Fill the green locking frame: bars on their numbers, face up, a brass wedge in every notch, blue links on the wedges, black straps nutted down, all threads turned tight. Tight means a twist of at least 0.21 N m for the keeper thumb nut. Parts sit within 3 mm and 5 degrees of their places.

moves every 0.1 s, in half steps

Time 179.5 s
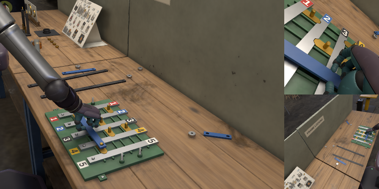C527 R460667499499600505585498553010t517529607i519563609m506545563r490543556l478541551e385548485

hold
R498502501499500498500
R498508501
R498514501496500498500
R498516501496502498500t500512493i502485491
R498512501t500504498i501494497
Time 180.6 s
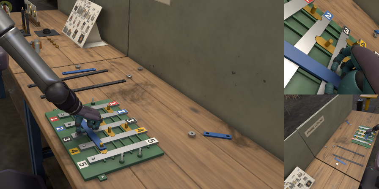C527 R461670499500600502585498552016t517525607i519568609m506545563r490543556l478541551e385550484

Rt499493500m500500506r500498507l501498506
Rt499496498i498499499m500500506r500499504l500499504
Rt500497498m500500505r500500504l500500503
Ri500499500m500499505r500500502l500500502
R497500502t502499499r500500502
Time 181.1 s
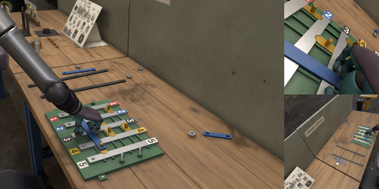C527 R461670498500600502585499552023t516519606i517570607m506544573r490541563l478540557e385550484

Rt502500500r500500502
Rt503501500r500500502l501500501
Rr500499501
R497494502t502501500r500499501
R497482502t501502500l500499501
R498462501
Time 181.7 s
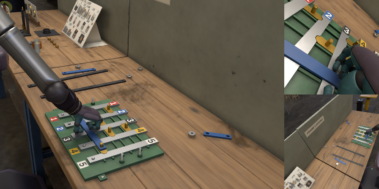C527 R460670499500600502585499553022t518520606i517570608m506543574r490540566l479540559e384549484

R500436500t499503501
R500426500
R498434501
R498454501
hold
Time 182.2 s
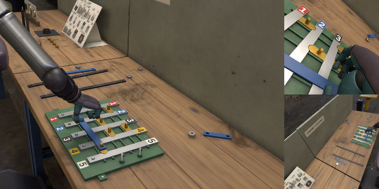C527 R460657498500600502585498552019t517523607i517570608m506543574r490540566l479539560e382540488

hold
hold
hold
B500498500
B500494500
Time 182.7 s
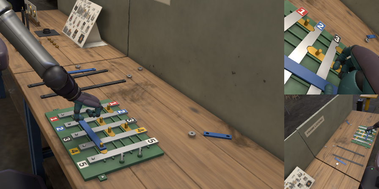C527 R461656498500600502585498552019t517523607i517570608m506543574r490540566l479539560e382539489

B500487500
B500480500
R500500500 B500472500
B500466501
B500459501
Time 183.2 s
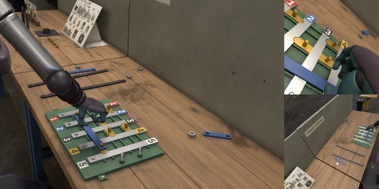C527 R467656487500600502585498553019t517523607i517570608m506543574r490540566l479539560e387539479

B500454500
B500448500
B500443500
B500439501
B500435501
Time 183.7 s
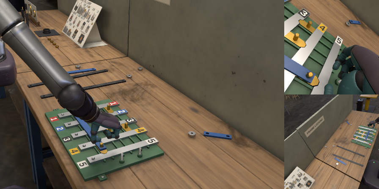C527 R482656463500600503585498553019t517523607i517570608m506543574r490540566l479539560e401539456

B501432501
B501429500
B500428500
B500426501
B500426501
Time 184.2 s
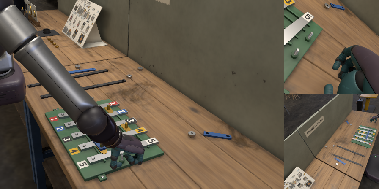C527 R501656432500600503585498553019t517523607i517570608m506543574r490540566l479539560e420539425

B500426501
B500427500
B500428500
B500431500
B500434501
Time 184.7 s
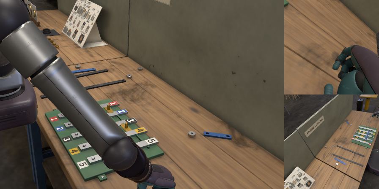C527 R520657401500600503585498553019t517523607i517570608m506543574r490540566l479539560e439539393

B501438501
B501442501
B500447500
B500452500
B500457500
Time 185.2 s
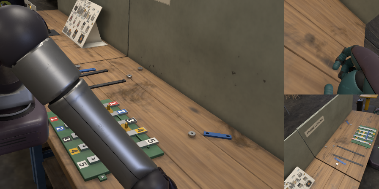C527 R534656377500600503585498553019t517523607i517570608m506543574r490540566l479539560e454539369

B500463501
B500470501
B500478500
B500485500
B500492500
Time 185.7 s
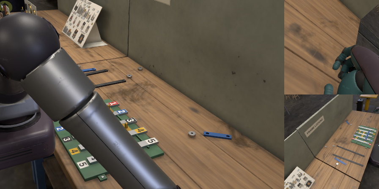C527 R541656367500600503585498553019t517523607i517570608m506543574r490540566l479539560e461539357

hold
hold
hold
hold
hold
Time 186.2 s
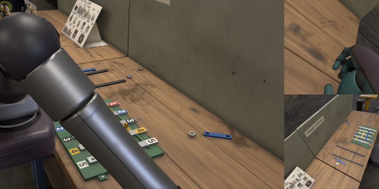C527 R541656367500600503585498553019t517523607i517570608m506543574r490540566l479539560e462539356

R500490512500498500500t499499500i500501500
R506480527499496498500
R515478555499492498500
R522484581496486498500
R530492612496482498500
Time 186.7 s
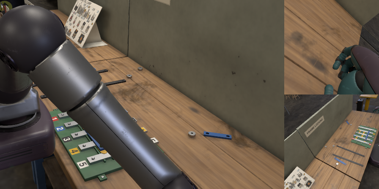C527 R544654375501600502582498558020t517522607i517571608m506543574r490540566l479539560e464537359

R536496632496478498500
R538498645496476498500
R540498648495476496500
R539498651495476496500
R539498651495476496500
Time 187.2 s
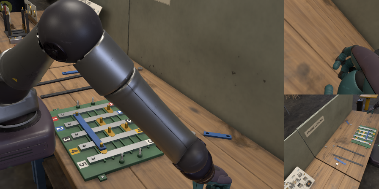C527 R553653405503600499571499571020t517522607i517571608m506543574r490540566l479539560e476536369

R539498651495476496500
R541498650497476495500
R541498650497476495500
R540498648497476495500
R538498650497476495500
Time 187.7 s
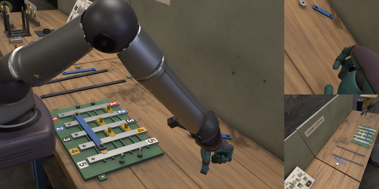C527 R562654436506600496557500582020t517522607i517571608m506543574r490540566l479539560e490537386

R537498648496476493500
R538498650497474492500e547520608
R540498648498474494500e543524613
R540498648498476494500e539530613
R540498648497476495500
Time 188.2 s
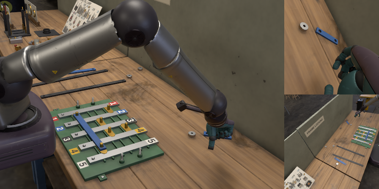C527 R572654467510599496542500591020t517522607i517571608m506543574r490540566l479539560e500541409

R540500648497476492500
R538504650498476494500
R539516647498476494500
R537528643498476494500
R534544628498478494500
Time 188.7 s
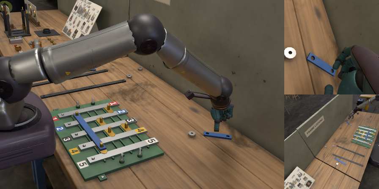C527 R581657497514599496525500597020t517522607i517571608m506543574r490540566l479539560e506554432

R529550610498482494500
R521544579499486496500
R513532553
R506516527
hold
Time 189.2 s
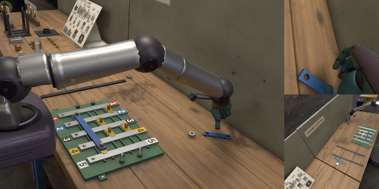C527 R585664512517599496518501598020t517522607i517571608m506543574r490540566l479539560e508571445

hold
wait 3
R498498497
R499498496
hold
hold
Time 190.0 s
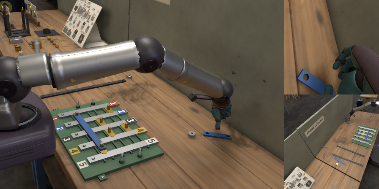C527 R585664511517598497518500598020t517522607i517571608m506543574r490540566l479539560e508571445

hold
R502502489
R507506481
R507516478502500499500
R506528484
R502546492
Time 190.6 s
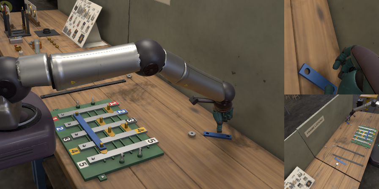C527 R586667509517598497518500598020t517522607i517571608m506543574r490540566l479539560e509573443

R499558496
R497556499
R497542499
R497522499
hold
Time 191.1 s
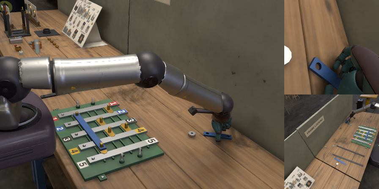C527 R587676509517598497518499598020t517522607i517571607m506543574r490540566l479539560e509582444

hold
Rt501505500i500496501
hold
Ri500496501
Ri500495501
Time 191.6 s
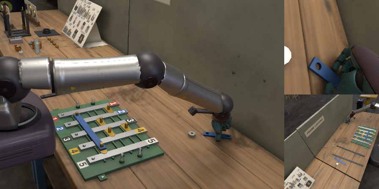C527 R587676509518598498518499598015t517526607i517568607m506543574r490540566l479539560e509582444

Rt500497500
Ri501495501
Ri501495501
hold
Rt500506498i500496498m500500499r500500499l500500499
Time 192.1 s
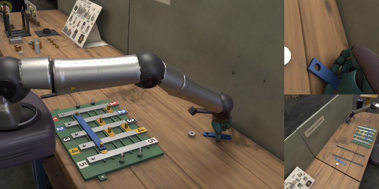C527 R587676509518598498518499598014t517523607i518561608m506543574r490540566l479539560e509582444

Rt501513496i501492495m500500497r500500497l501500497
Rt501518493i502488492
Rt501515494m500500497r500500497
Rt501516493i503484492m500500497r500500497l501501497
Rm500500497
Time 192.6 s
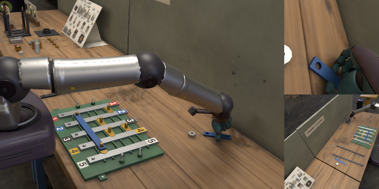C527 R587676508518598497518499598010t517528607i518563607m506543570r490540562l479539556e509582444

Rm500500497r500500497
Rm500500497r500500497l500500498
hold
R494502499i502483491m500500497r500501497l500500498
R494496499
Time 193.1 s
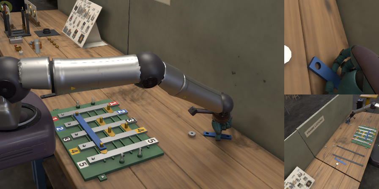C527 R587676508518598498518499598010t517528607i518563608m506543566r490540558l479540553e509582444

R487482499498502501500
R477462498500504500500i503483491m500501498r499501499l500501499
R456438498500510500500t501510495i503486493
R428418497500516500500t501511494i501486492r499501499
R402418497500522500500t502510495i495488493m500501499r500501499l500501499
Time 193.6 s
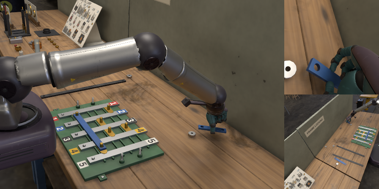C527 R579667508517598496524500597010t517529607i522562608m506544563r490542556l478541551e508568441

R382432496500526500500t502511494i499486492r500502499
R371458496500528500500t502513493i500484490
R367480494498528501500t501515492i501483489
R365492495498528501500
R367496494498528501500i503484490
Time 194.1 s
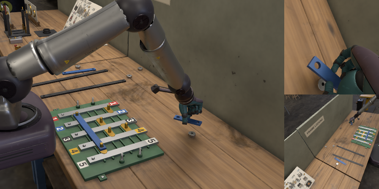C527 R553660508516598493543499590011t518528608i518562608m506545563r490543556l478541551e499542441

R367498494498528501500
R367498494498528501500e453450538
R367500494500528500500e454458540
R367500494500530500500e455464541
R370500495500530500500e454468550
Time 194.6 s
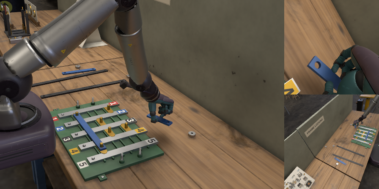C527 R525660508514598490561499580010t518529608i518562608m506545563r490543556l478541551e490532448

R368498496498530501500e453474552
R370498495498528501500e451478553
R369498493498528501500e452484555
R369498493498528501500e452490555
R367498494498528501500
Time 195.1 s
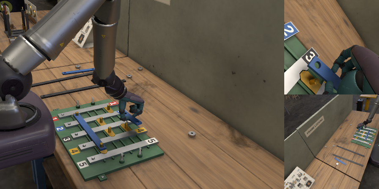C527 R498660507511599487576500565010t518529608i518562608m506545563r490543556l478541551e481527459

R374502494500528500500
R384508495500526500500
R406514495500522500500
R433516496498514501500
R459514496498508501500
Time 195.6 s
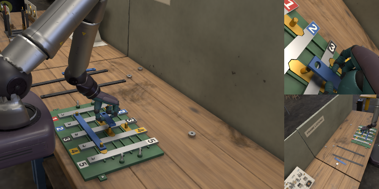C527 R478662507509599486585500553011t518529608i518563608m506545563r490543556l478541551e473529470

hold
R492502498500502500500
hold
hold
hold
R499498498498496501500
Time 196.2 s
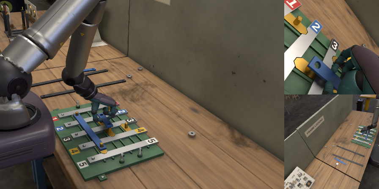C527 R476663507509598485586500551011t518528608i518563608m506545563r490543556l478541551e473531472

R500500500499490503500
R500502500498488504500
R500506500499490503500
R500510500
R499514498
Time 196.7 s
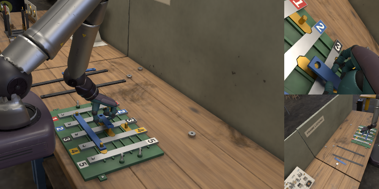C527 R476664507508598484582502557011t518528608i518563608m506545563r490543556l478541551e474531472

R499512498500498500500t499515492i503483490
hold
hold
hold
hold
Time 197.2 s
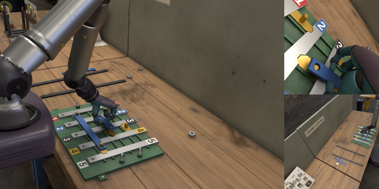C527 R476666507508598484582502557010t517529607i523562609m506545563r490543556l478541551e474533473

hold
hold
R497492499502500496500
R497486499506500494500t502514492i498483489
R497482499508500490500
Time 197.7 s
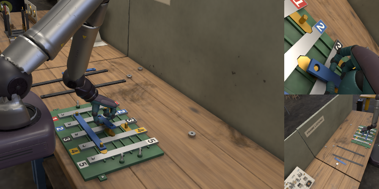C527 R476665508510598486583500556010t516529607i521563609m506545563r490543556l478541551e474532473

R498482497508500490500
R499486496504506492500
R499492496502512496500
R499498496502518499500
R498500497500520500500
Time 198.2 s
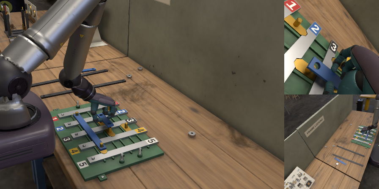C527 R476663507513598488586495551010t517529607i519563609m506545563r490543556l478541551e472532474

R499504496500518500500e503510508
R501506497500512500500
R501512497
R501514497
R498512497500502500500
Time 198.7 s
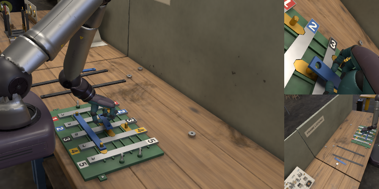C527 R476665507512598487589495545010t518529607i519563608m506545563r490543556l478541551e473534476

hold
hold
hold
R501500497t502513493i502483490
R501492497499498503500
R499490498499496503500
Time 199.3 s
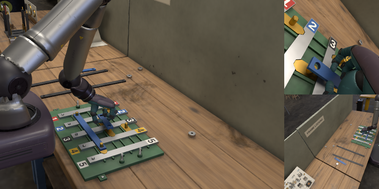C527 R476665507512598487590495544010t518529606i522563608m506545563r490543556l478541551e473534476

R499488498499494503500t501513494i499482489
R499492496502488503500
R501496497505484504500
R501502497505486504500
R499504498504490502500
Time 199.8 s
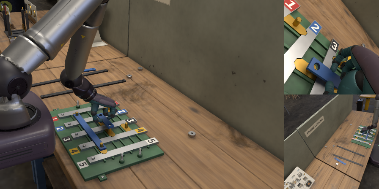C527 R476664507511599489586497551010t518529607i520563608m506545563r490543556l478541551e474532473

R499510498
R499514498
Rt502514492
R499506498
R499500498502500499500
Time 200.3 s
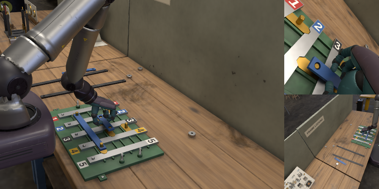C527 R476666507510599490585497553010t518529607i520563608m506545563r490543556l478541551e475534474

hold
hold
hold
R498506497497502499500
R498514497493502500500
R499520498491504501500
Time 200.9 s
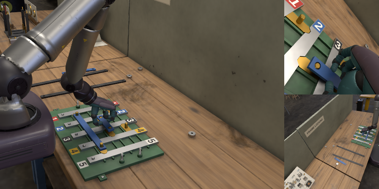C527 R476667507511599489585497552010t518529607i520563608m506545563r490543556l478541551e475536475

R501520497491504501500t502511496i501486492
R501514497493504500500t501504499i500495498
Rt500499500i500501500
Rt499497500i499503500
Rt500494500i500505500
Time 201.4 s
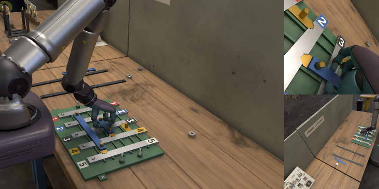C527 R476670507510598484586499550012t518528607i521564609m506545563r490543556l478541551e474538477

Rt499492500i498508499m500499505r500498504l500499504
Rt499496499i498508499m500498507l500499503
Rt499500499i496506499m500499508r500498507l501498506
Ri498501500m500500506r500500504l500499503
Ri499498500m500500505r500500504
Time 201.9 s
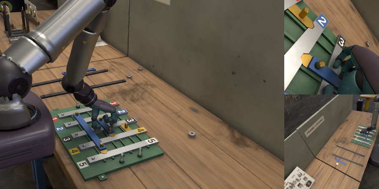C527 R476670507510598484586499550021t517523607i517573607m506544571r490541562l478539556e475538477

Rr500500502l500500502
Rr500500502
Rr500500502
Rl501500502
Rr500499501
R499492498r500499501
R499482498
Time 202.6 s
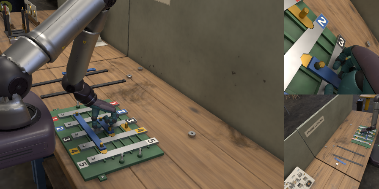C527 R476670507510598484586499550019t517523606i517571607m506543574r490540566l479539559e474538477

R498460497
R499438496
R501428497
R501436497
R499458498
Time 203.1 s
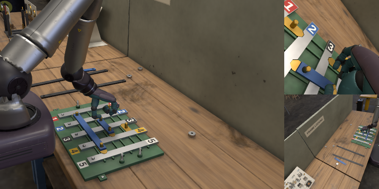C527 R476659507510598484586499550019t517523606i517571607m506543574r490540566l479539559e471528471

R499478498
hold
hold
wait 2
B500505500
B499514500
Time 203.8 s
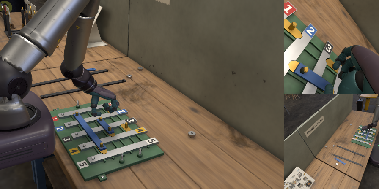C527 R476656507510598484586499550019t517523606i517571607m506543574r490540566l479539559e469525469

B499526500
B498537500
B497546500
B497553499
B497559499
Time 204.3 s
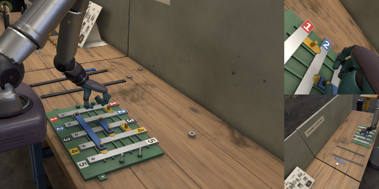C527 R465656523510598484586499550019t517523606i517571607m506543574r490540566l479539559e458525485

B497564499
B496567500
B496569500
B496568500
B496566499
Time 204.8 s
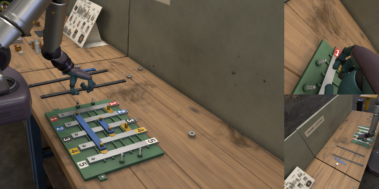C527 R445656552510598484587499550019t517523606i517571607m506543574r490540566l479539559e439525513

B497561499
B497556500
B498548500
B498540500
B498530500
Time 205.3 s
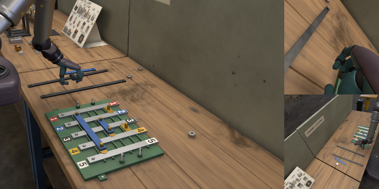C527 R430656574510598484587499550019t517523606i517571607m506543574r490540566l479539559e424525536

B498520500
hold
hold
hold
hold
